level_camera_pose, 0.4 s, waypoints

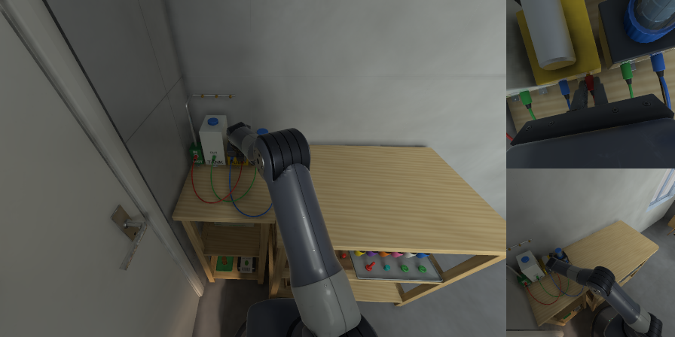R -49 596 687, 2 90 43, 100 0 -3, 14. Base. Camera 658, 0 69 72, 100 0 0
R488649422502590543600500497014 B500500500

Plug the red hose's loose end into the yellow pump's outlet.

R489648427501588547600500497000
